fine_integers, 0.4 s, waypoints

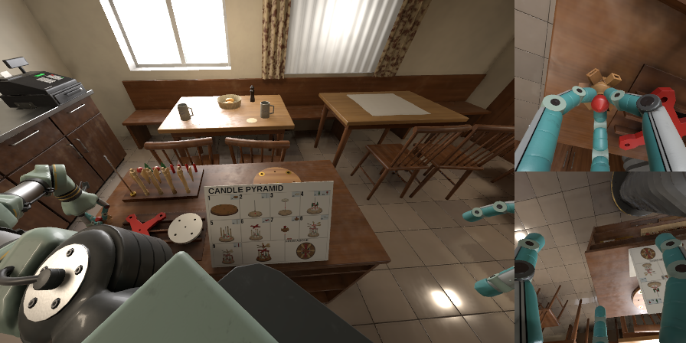R 402 -205 391, 0 0 -100, 0 100 0, 142, tips 0 -82 147, 71 41 147, -71 41 147. L 16 783 62, 0 -1 -100, 100 1 0, 12, tips 0 14 146, 12 -7 146, -12 -7 146. Base. Head 37 42. Camera 90 52 667, 59 44 -67, 60 -80 0
40249,-20454,39105,7,-31393,9,14210,0,-8182,14668,7069,4080,14675,-7069,4079,14675,1601,78291,6214,22007,22333,-40,1158,0,1399,14636,1210,-687,14638,-1170,-665,14585,0,0,0,6375,7381

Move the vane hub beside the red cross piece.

40257,-20441,39121,-3,-31406,-1,14210,0,-8180,14669,7068,4080,14675,-7068,4079,14675,1718,78320,4413,22036,22334,-8,962,0,1504,14636,1310,-688,14637,-1275,-662,14586,11,60,-13,6370,7380
